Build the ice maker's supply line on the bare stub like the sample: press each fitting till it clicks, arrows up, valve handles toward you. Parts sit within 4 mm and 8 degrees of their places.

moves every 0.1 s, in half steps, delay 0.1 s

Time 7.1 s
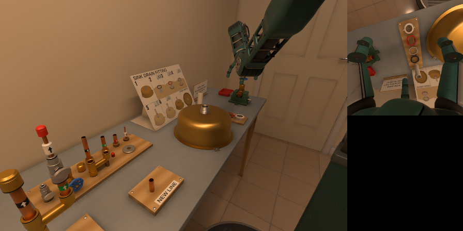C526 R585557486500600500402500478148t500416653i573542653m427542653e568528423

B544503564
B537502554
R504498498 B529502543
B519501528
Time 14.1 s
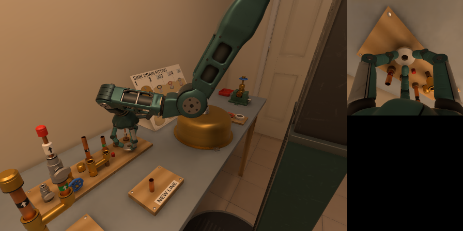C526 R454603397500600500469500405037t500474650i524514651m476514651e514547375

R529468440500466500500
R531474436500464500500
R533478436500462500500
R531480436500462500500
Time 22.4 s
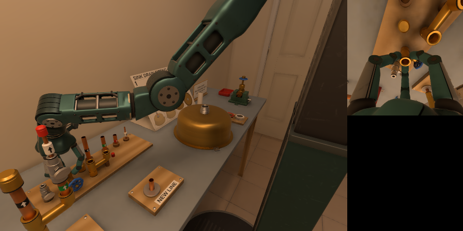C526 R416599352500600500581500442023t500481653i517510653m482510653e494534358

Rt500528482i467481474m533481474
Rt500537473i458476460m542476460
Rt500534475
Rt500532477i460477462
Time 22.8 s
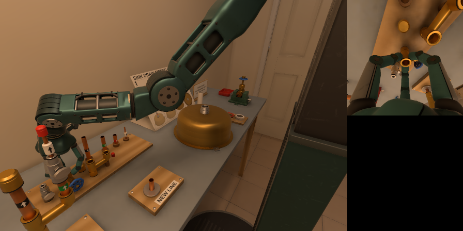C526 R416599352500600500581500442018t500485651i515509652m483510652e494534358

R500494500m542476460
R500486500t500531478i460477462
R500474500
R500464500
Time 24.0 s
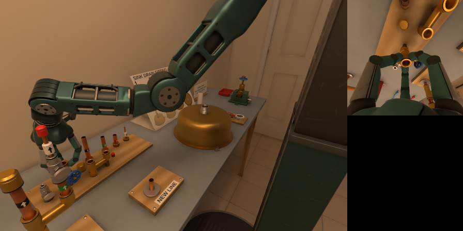C526 R416590352500600500581500442018t500485650i515509651m483510652e495534358

R500476500i459478462m543476459e502478500
R500460500i459478462m543476459e502464500
R502448500i459478462m543476459e502458500
R502446500i459478462m543476459e502456500
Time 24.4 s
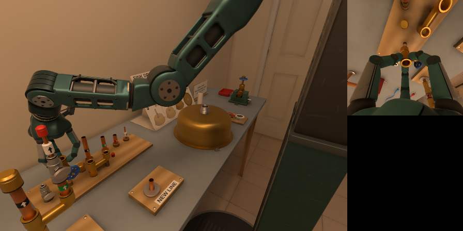C526 R416585352500600500581500442018t500485651i515509651m483510652e495530358

R500452500i459479462m543476459e500456500
R500458500i459479462m543476459e500458500
R500460500i459479462m543476459e500460500
R500460502i459479462m543476459e502460500
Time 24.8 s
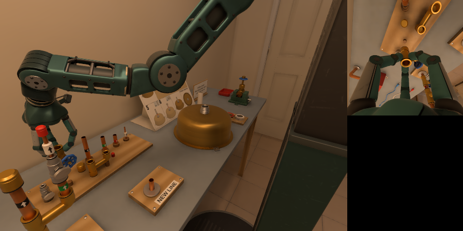C526 R416575352500600500581500442018t500485651i515509651m483510652e495522358

R500458502i459479462m543476459e502460500
R500458500i459479462m543476459e502460500
R502462500i458479461m543477458e502460500
R500474500i458479461m543477458e502460500
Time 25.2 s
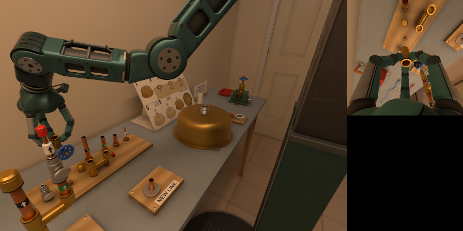C526 R416567352500600500581500442018t500485651i515509651m483510652e495513359

R500488500i458479461m543477458e502476500
Ri458479462m543477459e500492500
Ri458480462m543477459
Ri458480462m543477459
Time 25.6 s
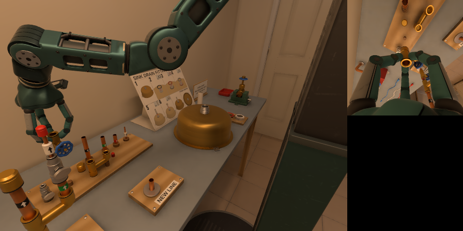C526 R417564352500600500581500442018t500485651i515509651m483510652e495508359

Ri458480461m543477458
R504498500i458480461m543477458
R520502500i458480461m543477458
R540506498t499530480i458480462m543477458
R562512495i458480462m544477458
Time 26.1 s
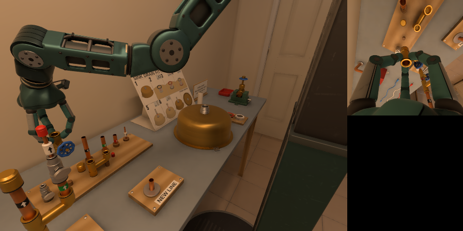C526 R419565352500600500581500442018t500485651i515509651m483510652e496509359

R580514493i458480462m544477458
R596518491i458480461m544477457
R602518491i458480461m544477457
R604520490i458480461m544477457
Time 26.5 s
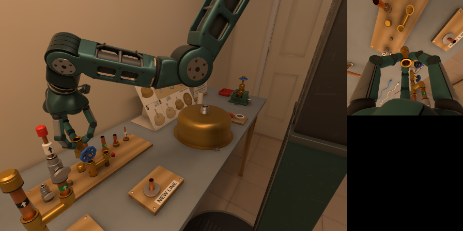C526 R436568350499600500581500442018t500485651i515509651m483510652e510518360

R604520490i458480462m544477458
R606520492i458480462m544477458
R606520492i458480461m544477457
R604522490t499530481i458480461m544477457
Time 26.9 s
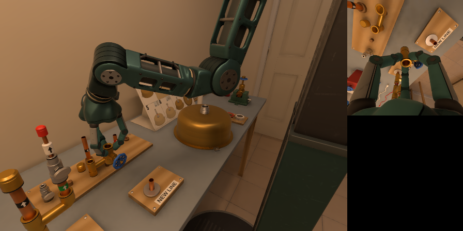C526 R457572348499600500581501442018t500485651i515509651m483510652e529526364

R602524491i458480461m544477457
R592524492i458480461m544477457
R578524493500502498500t499530480i458480461m544477457
R554522496i458481462m544477457
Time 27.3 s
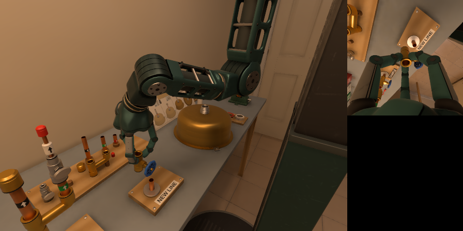C526 R477577346499600500581501442018t500485651i515509651m483510652e545528371

R532520496i458481462m544477457
R516514498t499530481i458481462m544477457
R506506499i458481462m544477457
Ri458481462m544477457
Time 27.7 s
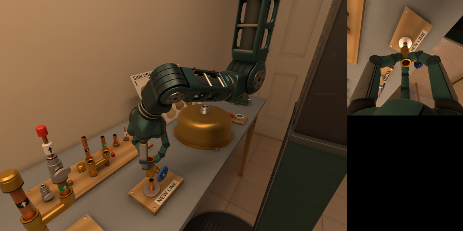C526 R483581346500600500581500441018t500485651i515509651m483510652e551528375

Rt499529481i458481462m544477457
Rt499529481i458481462m544477457
Rt499529481i458481461m544477456
R500502500t499529481i458481461m544477456
R498510502495504494500t499529481i458481462m544477457
R498520504491508489500t499529481i458481462m543477458
R498524504t499529481i458481461m543477457
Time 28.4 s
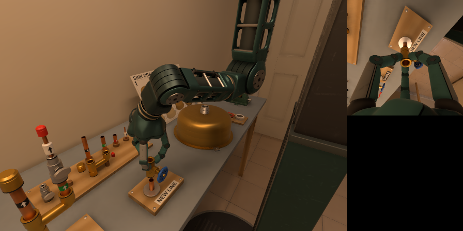C526 R483582346501600499580498440018t500485651i515509651m483510652e550528375

R500526502t499529481i458481462m544477457
R502524500498500500500t499529481i458481462m544477457
R502524500i458481462m544477458
R500522502t499529482i457481462m543477458
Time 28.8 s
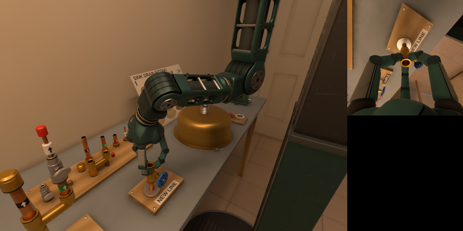C526 R483587346505600495578493438018t500485651i515509651m483510652e550528374

R500522502t499529482i457481462m543477458
R500524500t499529482i458481462m543477458
R500522500t499529482i458481462m543477458
R502526500t499529482i458481462m543478458
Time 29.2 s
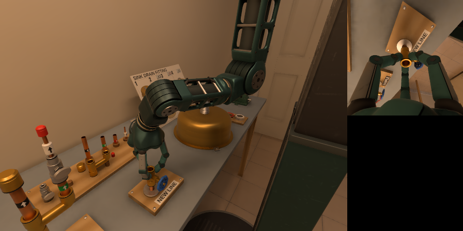C526 R483591346504600495578493438018t500485651i515509651m483510652e550528374

R504530502t500533476i461477464m541476462
R502526500
R502526500
hold
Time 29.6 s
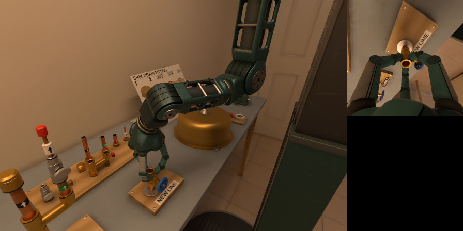C526 R483592346503600495579494438017t500486650i515509650m483510651e550528374

R504522500
R504512500t500530479
R504504500
R504500498
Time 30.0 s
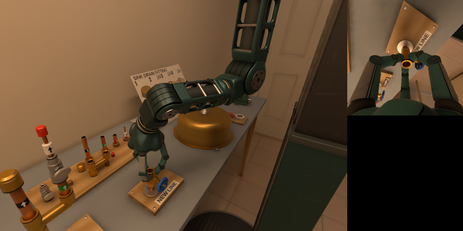C526 R483592346504600494579494438017t500487649i515509651m483510651e550528374

R504498498
hold
hold
Rt500523486i469482477m533481476
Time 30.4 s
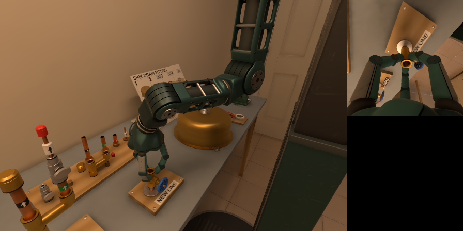C526 R483592346504600495578493438017t500487649i515509651m483510652e550528374

R502498500t500507497i490494495m511494495
R502496500t500499500i500500501m500500501
R502496500t500499500i501500500m499500500
R502492500t500499499i501501499m499500499
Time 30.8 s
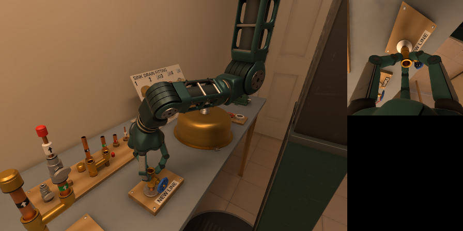C526 R483592346505600495578493438021t500484650i517510652m481511653e550528374

R502486500t500499499i501501499m499501499
R502474500502500502500t500494500i505503499m496502499
R498468502504500504500t500491501i506503500m496503499
R484466518t500491502i505503501m497502500
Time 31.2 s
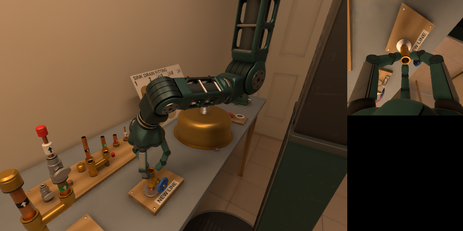C526 R483588346504600496579494438029t500480650i520511651m478513652e550528374

R468470538t500495502m499501501
R451478562
R439488579502500502500
R433496588
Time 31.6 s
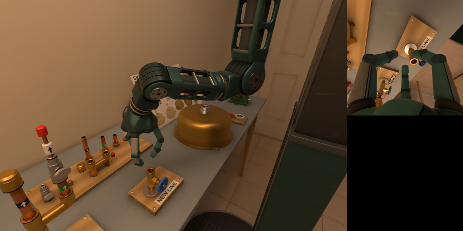C526 R476583355503600496579495438038t500473652i523513652m476514653e549528373

R431500588
R431504588502500502500
R431508588504500504500
R431510588
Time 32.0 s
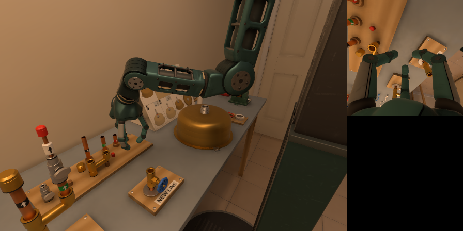C526 R462583374502600498579497438038t500473652i523513652m476514653e541528372

R431512588502500504500
R433514588
R435518588502500502500
R439520581504500502500
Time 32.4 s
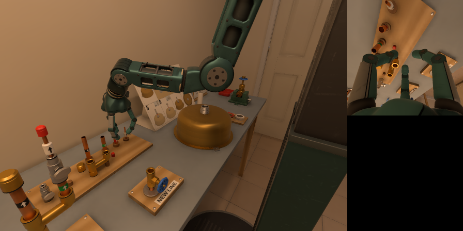C526 R448586392501600498579498438038t500473652i523513652m476514653e529526374

R445522569
R461522549502500504500
R477520531
R490514515
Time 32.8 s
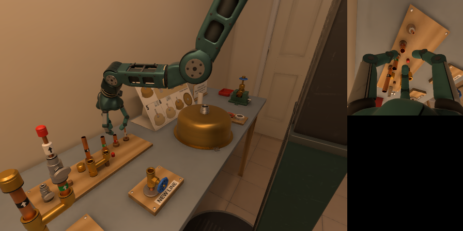C526 R438590405500600500579500438038t500473652i523513652m476514653e516522379

R495506507
hold
hold
R500516500t500503500i498499500m503498500
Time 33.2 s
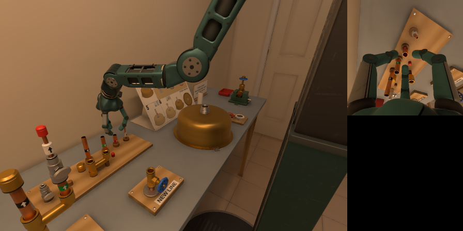C526 R437591406499600500579501438038t500473652i523513652m476514653e514521380

R500532498t500505500i496498500m505497500
R500538498t500505500m505497500
R500534498t500505500i496498500m505497500
R500526500t500505500i496498500m505497500
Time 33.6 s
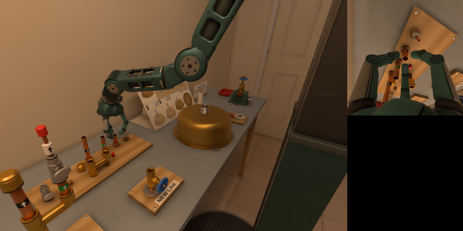C526 R437597406500600500579500438028t500478652i520512652m481511653e513520381

R500516500t500505500i496498500m505497499
R500508500t500505500i496498500m505497499
Rt500505500i496498500m505497500
Rt500505500i496498500
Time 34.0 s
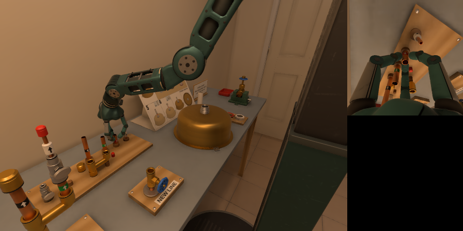C526 R437601406499600500579501438017t500484652i516509652m486508652e512520381

Rt500505500i496498500m504498500
Rt500501499i499499499m502499499
Rt500509495i489493493m512493492
Rt500517490i479488486m522487485
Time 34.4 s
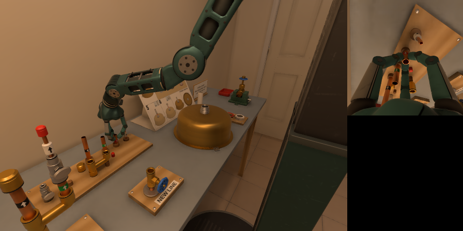C526 R437600406499600500579501438013t500486653i514508653m488507653e512520381

Rt500522487i473485481m527484480
hold
hold
R500494500t500520488
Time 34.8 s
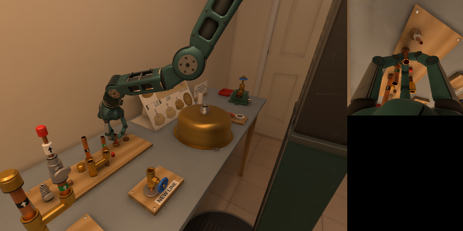C526 R437601406499600500579501438009t500488652i513508652m490506652e512520381

R500488500
R500482500
R502476498
R512464485
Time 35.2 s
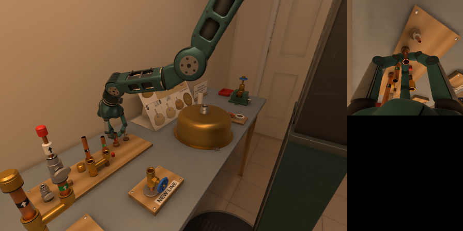C526 R437598406499600500579501438009t500488652i513508652m490506652e513520381

R526454465
R546450442
R558452425
R565456416500500498500
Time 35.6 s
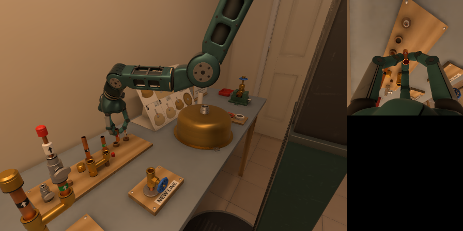C526 R444589398499600500579501438009t500488652i513508652m490506652e521524377

R567458414
R567462412
R567466412
R569468412
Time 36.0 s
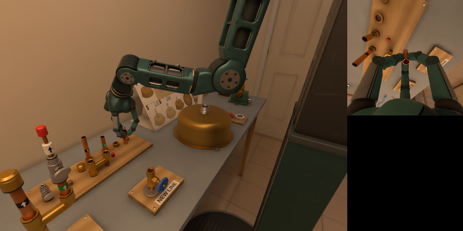C526 R457580380499600501579501438009t500488652i513508652m490506652e536527372

R568470410
R568472410
R568476410
R563482414i474485481m525486481
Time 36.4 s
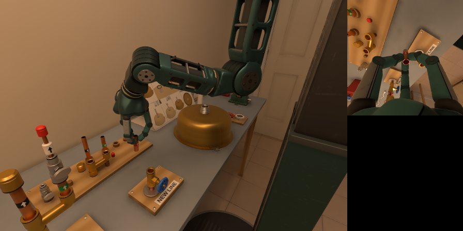C526 R472574362499600501579501438009t500488652i513508652m490506652e546528372

R558488423
R544496441
R528504461
R514506478
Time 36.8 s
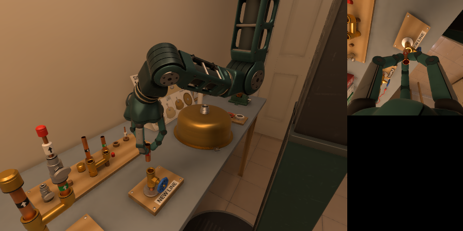C526 R482572348499600501579501438009t500488652i513508652m490506652e549528374

R507504489
hold
Rm526487482
Rm526487482
Rm526487482
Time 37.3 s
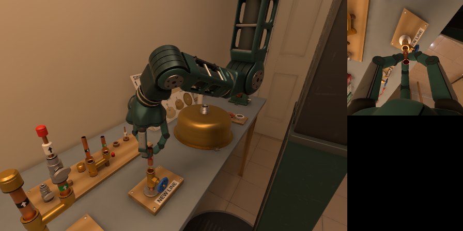C526 R484572346500600500579500438009t500488652i513508652m490506652e549528374

R500502500m526487482
R498510498506500497500m526487482
R497520494510500497500m526487482
R497524494508500497500m526487482
R498524498m526487482
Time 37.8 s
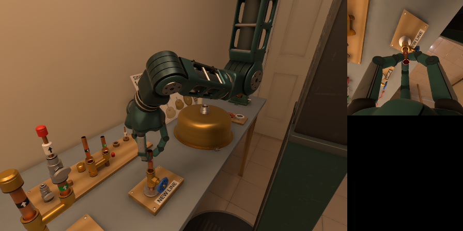C526 R483575345501600504579502438009t500488652i513508652m490506652e548528372

R500524500m526487482
R500524502m526487482
R500524502m526487482
R500522502498500500500m526487482
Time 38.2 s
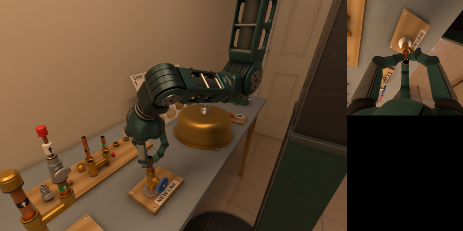C526 R483580345502600505579502438009t500488652i513508652m490506652e547528372

R500520502m526487482
R498520502498500498500m526487482
R500520502m526487482
R502524502m526487482
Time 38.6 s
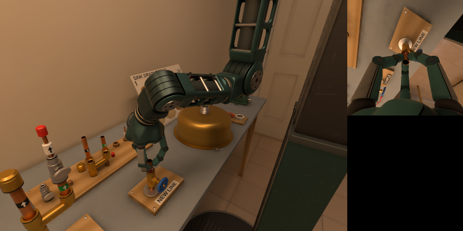C526 R483583345502600504579501438009t500489651i513507651m490506652e548528372

R502526502i474485482m526485481
R500526502
R500526502500500498500
hold
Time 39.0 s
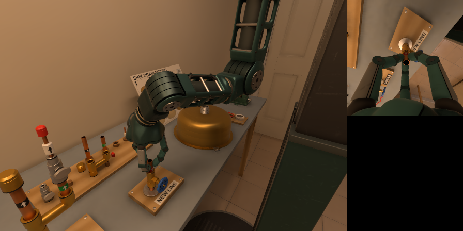C526 R483584345501600503579501438008t500489651i513508651m490506651e547528372

R502516502
R502508502
R500504502
R500502500
hold
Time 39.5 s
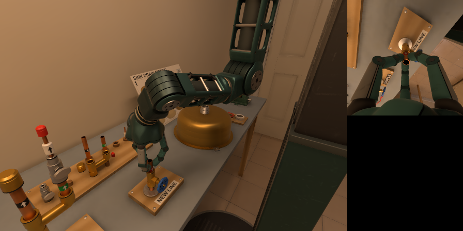C526 R483583345502600503579500438009t500489651i513508651m490506651e548528373

hold
R500502502t500515492i480488488m520489487
R500500500t500505497i493496496m507496496
R500498500t500499500i501500500m499500500
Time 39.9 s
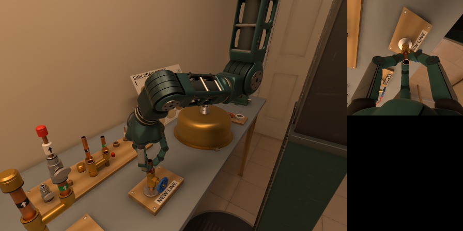C526 R483583345502600503579500438009t500489651i513508651m490506651e548528373

R500496500t500499500
R500492502t500499500i501501500m499501500
R500486500t500498499i501501499m499501499
R500476500t500494500i505503500m494503500
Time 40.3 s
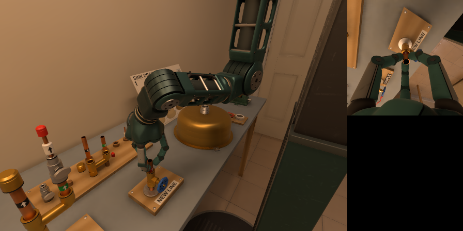C526 R483583345502600503579500438014t500486652i515509652m488507652e548528373

R498468500498500502500t500488500i510506500m488507499
R483464508t500484501i513508501m486508501
R466466516498502500500i509505501
R436480523498504500500i504502501
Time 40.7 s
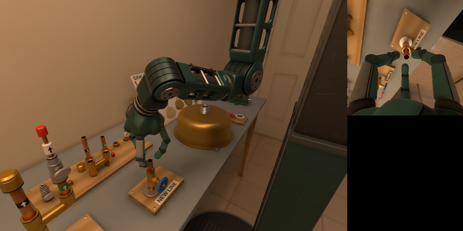C526 R482577346501600503579500438036t500475652i524514652m478513652e547528372

R417496528500506500500
R405508531500506500500t500499500
R401516533500506502500
R401524533498506504500
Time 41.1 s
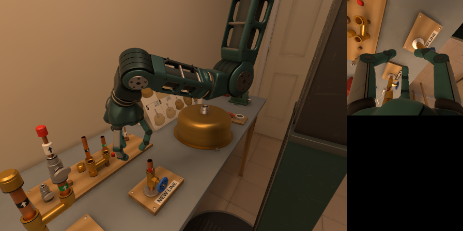C526 R466575351502600502576499436047t500468652i528516653m473516652e537527368

R405528533498506504500
R407532533
R407536531500504502500
R417538528500506502500
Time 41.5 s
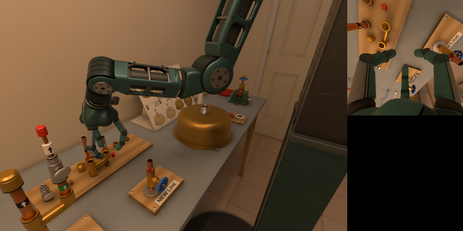C526 R446580358501600500574500433047t500468652i528516653m473516653e522524365

R428538522
R451536516498502502500
R473528509498502502500
R488518503
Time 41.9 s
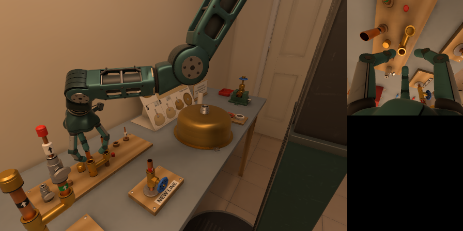C526 R432588363501600500572499431047t500468652i528516653m473516653e508518364

R496508500
hold
hold
R500516500t500502500i497498500m502499500
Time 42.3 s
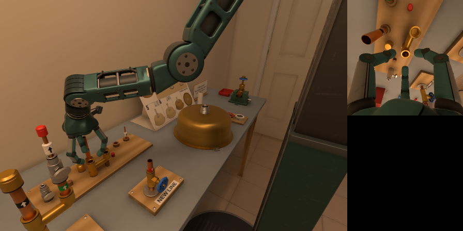C526 R430590364500600500572500430047t500468652i528516653m473516653e505516364

R500532500t500505500i495497500m504497500
R500538500502500502500
R500532500t500505500i495497500m504497500
R502526500t500505500i495497500m504497500
